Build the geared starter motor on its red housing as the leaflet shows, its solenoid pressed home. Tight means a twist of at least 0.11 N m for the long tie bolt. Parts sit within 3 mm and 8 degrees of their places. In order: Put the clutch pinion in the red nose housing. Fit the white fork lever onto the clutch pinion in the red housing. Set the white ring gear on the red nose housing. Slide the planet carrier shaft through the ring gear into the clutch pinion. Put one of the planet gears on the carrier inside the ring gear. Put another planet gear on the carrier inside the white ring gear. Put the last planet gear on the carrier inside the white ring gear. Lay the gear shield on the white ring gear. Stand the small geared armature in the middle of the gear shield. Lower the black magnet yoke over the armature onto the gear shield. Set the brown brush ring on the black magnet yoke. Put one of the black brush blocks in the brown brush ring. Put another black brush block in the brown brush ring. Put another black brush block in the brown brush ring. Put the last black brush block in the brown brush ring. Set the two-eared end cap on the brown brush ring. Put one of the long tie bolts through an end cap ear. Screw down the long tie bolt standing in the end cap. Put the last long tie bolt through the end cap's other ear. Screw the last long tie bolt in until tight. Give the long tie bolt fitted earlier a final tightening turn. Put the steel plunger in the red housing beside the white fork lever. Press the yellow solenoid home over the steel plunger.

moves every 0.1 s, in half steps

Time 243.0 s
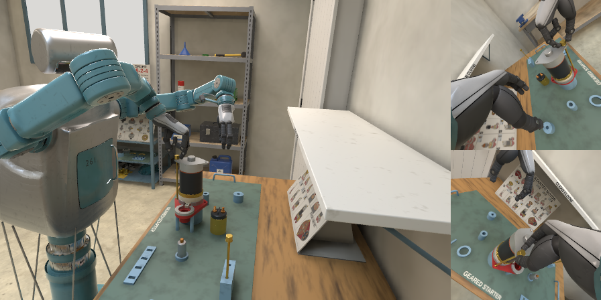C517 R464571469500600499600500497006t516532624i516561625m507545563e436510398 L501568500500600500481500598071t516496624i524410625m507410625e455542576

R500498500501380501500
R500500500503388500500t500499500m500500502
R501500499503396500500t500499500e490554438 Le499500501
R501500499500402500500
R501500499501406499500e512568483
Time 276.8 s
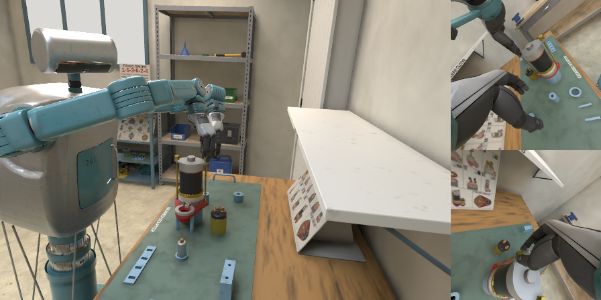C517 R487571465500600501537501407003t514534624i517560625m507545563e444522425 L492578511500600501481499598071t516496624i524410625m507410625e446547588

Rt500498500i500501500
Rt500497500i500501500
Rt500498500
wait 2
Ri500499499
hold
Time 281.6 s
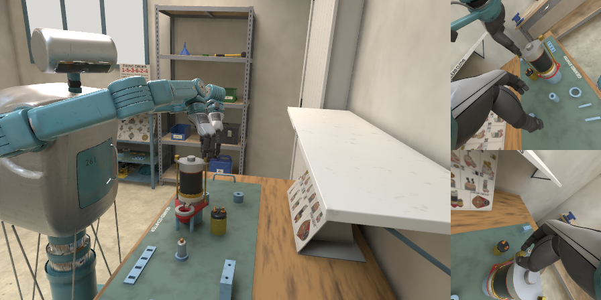C517 R488570465500600499537499407006t514531624i517561625m507544564e443522425 L492578511500600500481500598071t516496624i524410625m507410625e446547588

R500500500501410501500
R501500499501382501500
R500498500501376499500i499500500m500500501e487496384
R500500500501376499500t500500501
R500500500500378500500e480522394
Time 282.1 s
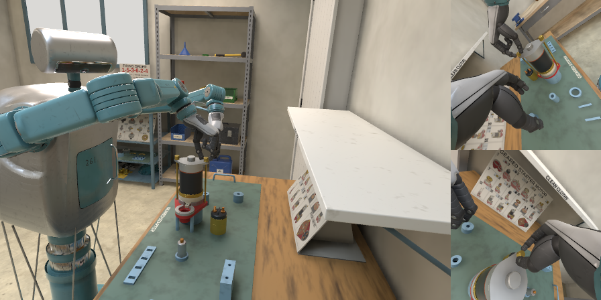C517 R488570465500600500598500479007t515531624i516561625m507544564e441520400 L492577511500600500481500598071t516496624i524410625m507410625e446547588

R501500499501382501500
R500500500501386501500t500499500i500501500m500499503
R500500500501390501500i500502500m500498504
R503500500501396501500m500500507
R503500500501400499500m500501504
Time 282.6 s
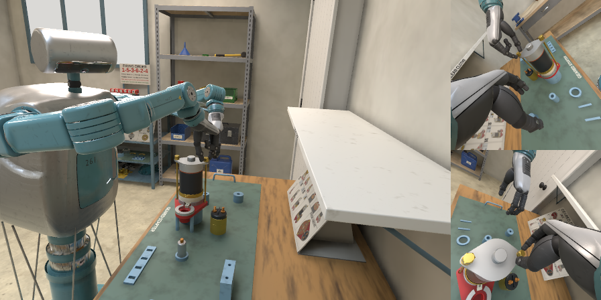C517 R487570465499600500569501572007t514530624i516563625m507542569e438531384 L492578511500600500481500598071t516496624i524410625m507410625e446547588

R503500500501400499500m500501504e520560520
R500500500500396500500t501502500m500501504e529568550
R500502500500390500500t501505500i500497500
R500504500500384500500
R499502501501416499500i500497500
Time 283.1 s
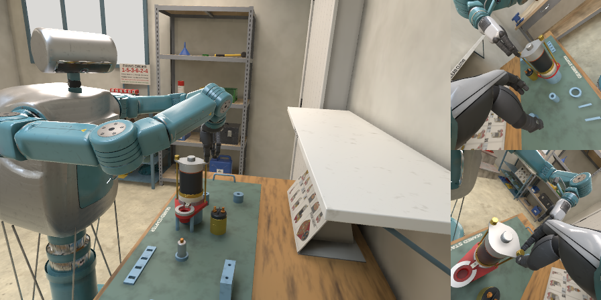C517 R488570465499600500481499598005t515533624i516562625m507544574e445543398 L492578511500600501481499598071t516496624i524410625m507410625e446547588

R497500503499466499500
R500500500496532499500t501509497i501492497m500500498
R501500499496588499500t502516495i502486495m500500497
R500500497499612499500t502518493i502485494m500500497
R499498499501612499500t502517494i503484494m500500497e471476425
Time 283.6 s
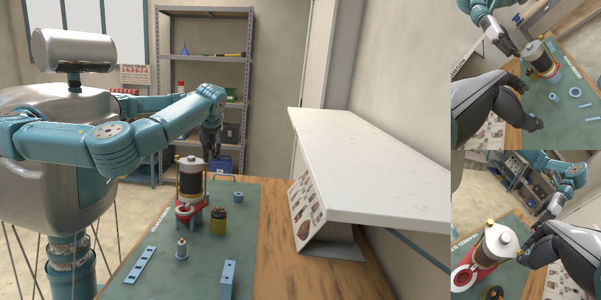C517 R488571465500600499515501599002t515535624i516560625m507544572e443543390 L492578511500600500481500598071t516496624i524410625m507410625e446547588

R500498500501608499500m500500497
R500498500501608499500m500500497
R499498501503608500500m500500497e499476504
R500500500503612500500
R501500501501618501500m500500497
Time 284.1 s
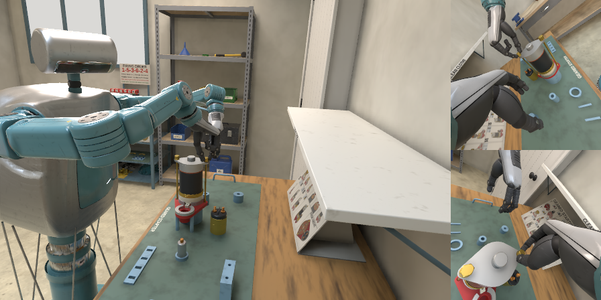C517 R487571465500600500590500543002t515535624i516559625m507544568e441535386 L492577511500600500481500598071t516496624i524410625m507410625e446547588

R501498501500622500500e523458584
R501498501500624500500m500500497e521454602
R500500503497624500500e508434612
R501500501497626500500t503517494i502486495m500501497e495426622 Le500502500
R503498500499626499500e493456619
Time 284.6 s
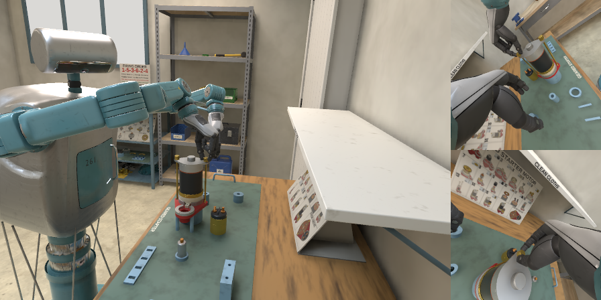C517 R487571465500600500579500439002t514535624i517558624m507545564e444521411 L492577511500600501481499598071t516496624i524410625m507410625e446547588

R501498499500614500500t503512496i501490496m500500499
R501500499499572501500t501504499i500497499m500499501
R500500500t501500500i500501500
Rt501499500i501502500
Rt501499500i500502500m500500501
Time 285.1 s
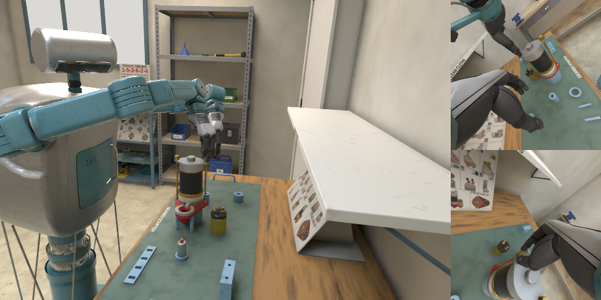C517 R488571465501600500536499407005t513532624i517560625m507544564e443522425 L492578511500600500481499598071t516496624i524410625m507410625e446547588

hold
hold
hold
R500500500501452501500i500499500
R500500500501402501500e496478412
R499500499503378500500t500499500i500499500m500500501
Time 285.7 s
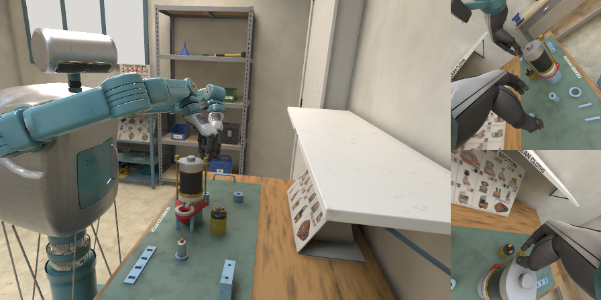C517 R488571465500600500573500432006t514532624i516560625m507544564e443519417 L492578511500600500481500598071t516496624i524410625m507410625e446547588

R499500499500376500500i500501500e486496382
R500500500500376500500m500500501
R500500500500378500500
R500500500501382501500m500500502e481536409
R501500501501386501500t501499500i500501501m499499505
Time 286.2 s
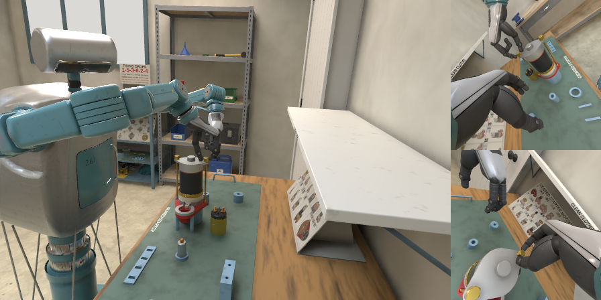C517 R487571465499600499594501534007t514531624i516562625m507544566e439524390 L492577511500600500481500598071t516496624i524410625m507410625e446547588

R501500501501390501500i499502501m499499505
R503500500501394501500i499501500m500500505
R501500499501396499500m500500502
R500500500501396499500m500500502e522566526
R500500500500396500500t500503500i500498500m500500503e532570556
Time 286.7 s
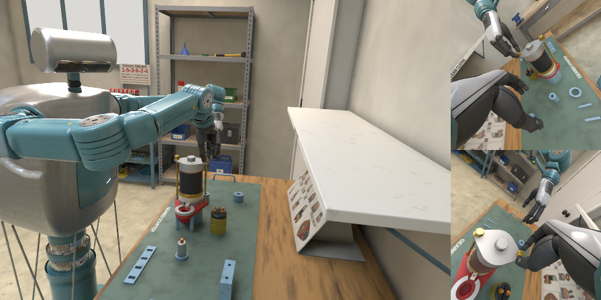C517 R487570465500600500527500596008t515530624i515563625m506543572e440538385 L492578511500600501481499598071t516496624i524410625m507410625e446547588

R501502501500388500500t500505500i500496500
R500502500500388500500
R499500501501426499500t500501500i500499500
R499500501499478499500t501507498i501494498m500500499
R501500499496544499500t502514495i502488495m500500497
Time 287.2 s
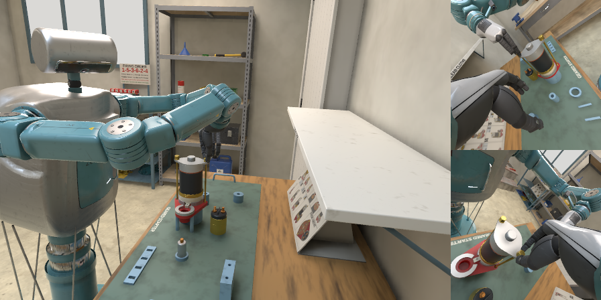C517 R487571465499600500470500595004t515533624i516559625m507543574e446543402 L492578511500600500481499598071t516496624i524410625m507410625e446547588

R501500499496594499500t502518494i503485494e476498415
R499500499499612499500m500500497
R499498499501612499500i502485494m500500497
R500498500503608500500m500500497
R500500500501608499500m500500497
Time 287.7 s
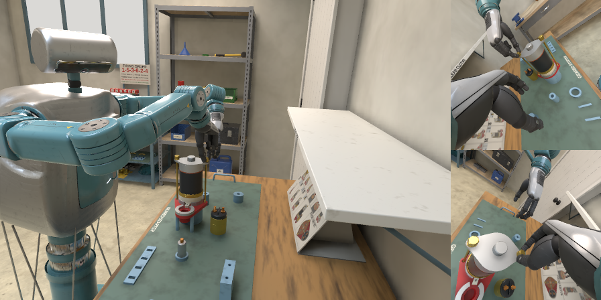C517 R488571465499600499562501578002t514535624i516559624m507544569e440540385 L492578511500600500481500598071t516496624i524410625m507410625e446547588

R500500500500610500500m500500497e503472511
R500498500500614500500
R500500500500618500500m500500497
R500500500500622500500e520456581
R501500501500624500500i503485495m500500497e517452598
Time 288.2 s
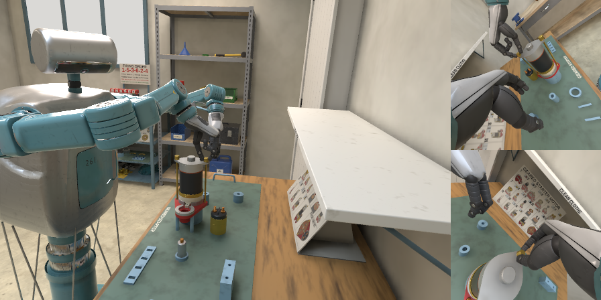C517 R487571465499600501599501485002t514535624i516559624m507544565e443531395 L492577511500600501481499598071t516496624i524410625m507410625e446547588

R500500503500624500500e507434613
R500500500497624500500e494430620 Le500504500
R500500500497626500500t504516494m500501499 Le500494500
R500498500499608499500t502510497i500491497
R500500500500562500500t501502500i500499500m500500501
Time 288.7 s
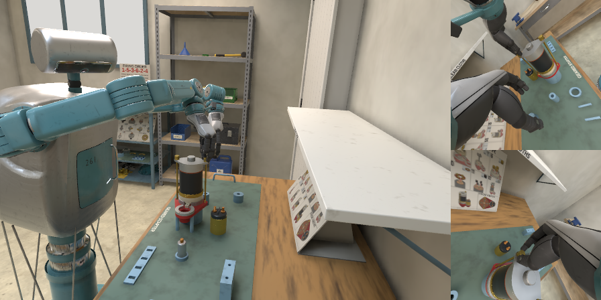C517 R487571465501600500539500408002t513534624i516558625m507545563e444521423 L492578511500600500481500598071t516496624i524410625m507410625e446547588

Rt500499500i500501500m500499501
Rt500499500i500502500
Rt500499500i500502500
hold
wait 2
R500500500500482500500
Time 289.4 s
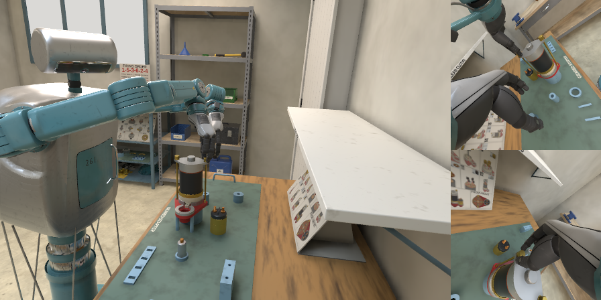C517 R487571465500600500537500407006t513532624i517561625m507544564e444522425 L492578511500600500481500598071t516496624i524410625m507410625e446547588

R500500500500436500500i500499500e495478443
R501500499500396500500t501499500i500501500m500500503
R499500499500378500500t501498500i499501500m500500506
R500500500501376501500i499502500e487506387
R501500501501378501500t501499500m499500504
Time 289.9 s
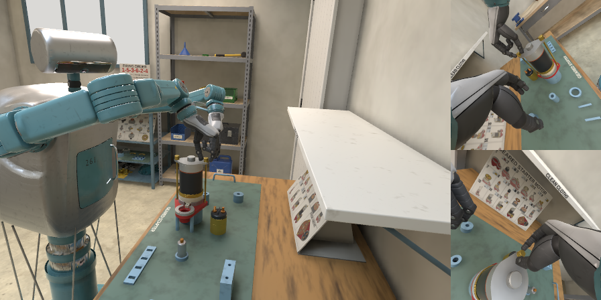C517 R487571465499600500597501477008t514530624i516563625m507543569e442519403 L492578511500600500481500598071t516496624i524410625m507410625e446547588

R500498500501380501500e480526399
R500498500501382499500m500500502
R500498500501386499500m500500502
R503502500501392501500i499501500m500500502
R504500499501396501500m500500502
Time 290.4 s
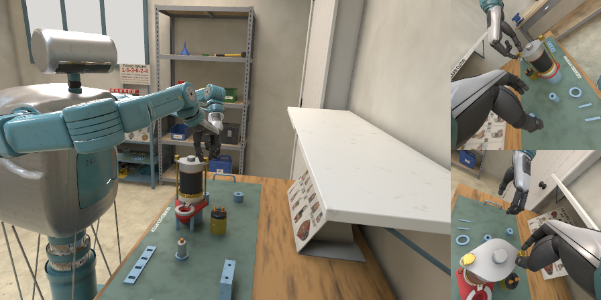C517 R487571465499600499570501571008t515530624i515564625m506543572e438529384 L492578511500600500481500598071t516496624i524410625m507410625e446547588

R503500500501398501500m500500502
R501500501500396500500e525570537
R501500501500392500500t500505500i500496500e532566564
R500504500500386500500
R497502500501398499500i501495500
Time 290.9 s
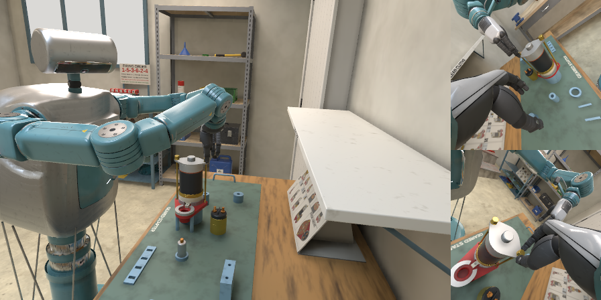C517 R488571465499600500481500598005t515533625i515562626m506543574e445544395 L492578511500600501481499598071t516496624i524410625m507410625e446547588

R497500503501440499500i500498499
R499500501499498499500t501510497i501492497m500500498
R501500499496562499500t502517494i502486495m500500497
R501500499496602499500t503519493i503485495m500500497e474494413
R500498500500612500500t502518493m500500497
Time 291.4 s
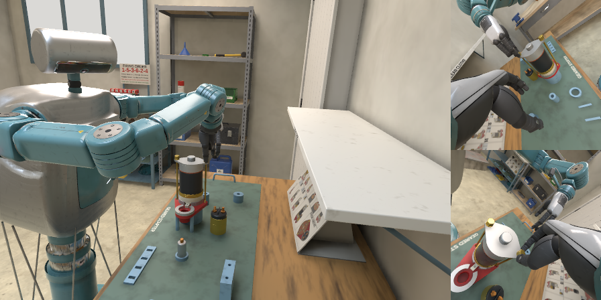C517 R488571465500600498515502599001t515535624i516559625m506543571e444543392 L492577511500600500481500598071t516496624i524410625m507410625e446547588

R500498500501610499500t502517494i503484494m500500497
R500500500503608500500m500500497
R499500501501608501500m500500497
R499500501501610501500e507472521
R500500500500616500500m500500497
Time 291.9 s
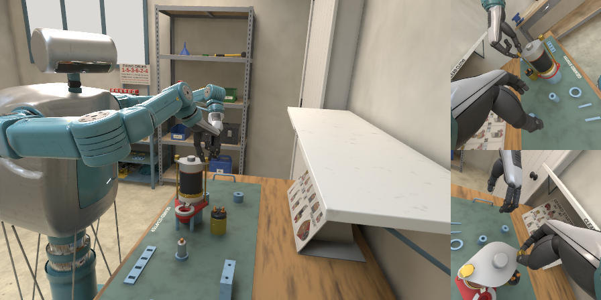C517 R487571465499600500590501543001t514535624i517558625m507544567e440536385 L492578511500600501481499598071t516496624i524410625m507410625e446547588

R500498500500620500500
R501500501500624500500t503517494m500500497e521456591
R501500501500624500500e515446605
R499500501499624501500e501424616 Le501500499
R500500500499626501500t504518494m500501499e494438620 Le501500499
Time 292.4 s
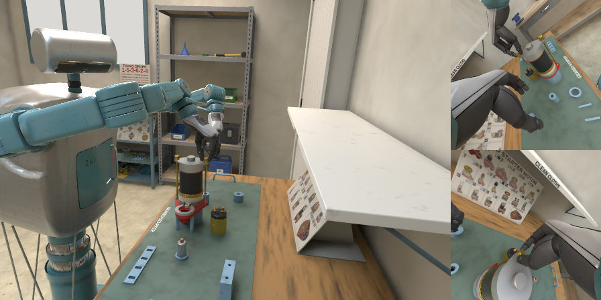C517 R487571465500600501579501439001t514535624i517558625m507544563e444523408 L492578511500600501481499598071t516496624i524410625m507410625e446547588

R500498500499626501500t504517494i501486494
R500498500499596501500t502508498i500493498
R500500500499548501500t500500499i501500500m500499501
Rt500499500i501501500
Rt501499500i501502500
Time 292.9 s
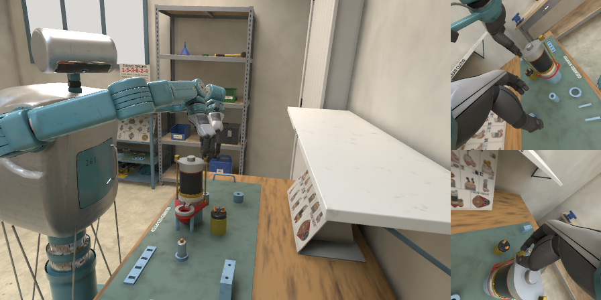C517 R488571465500600501536500407005t513532624i517560625m507543564e444522425 L492577511500600500481499598071t516496624i524410625m507410625e446547588

Rt501499500i500502500
hold
Rt500499500
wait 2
R500500500500450500500t500499500i499501500m500500504e496482456
R500498500499400499500t501499500i499502500m500500506
R500498497499378499500i499502500m500500503
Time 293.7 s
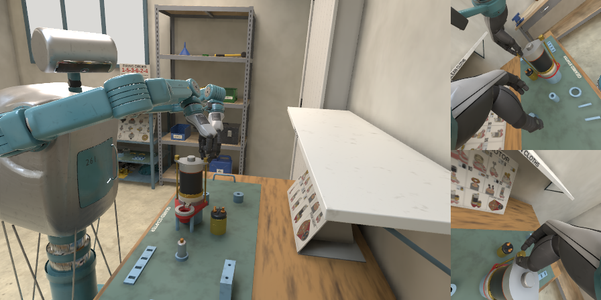C517 R488571465500600500565500424007t514530624i516562625m507543567e443519417 L492577511500600500481500598071t516496624i524410625m507410625e446546588

R500500500500376500500m500500505e487498387
R501500501501376501500i499501500m500500505
R499498501501378501500
R499500499500382500500e480534408
R500500500500386500500m499501501
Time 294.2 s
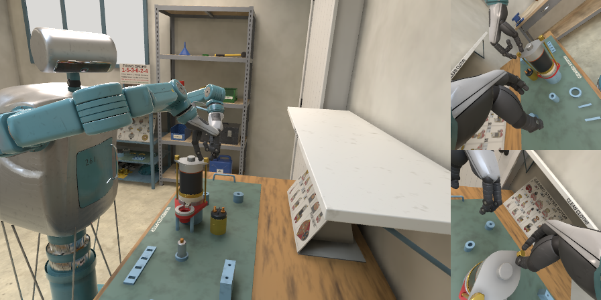C517 R487571465500600499597500525008t514530624i515564625m507543573e439523390 L492578511500600500481500598071t516496624i524410625m507410625e446547588

R501500501501392501500
R503500500501398501500
R501500499501400501500m500500501
R503500500501398499500e521566522
R501500501501396499500t501502500i500499500e530572551
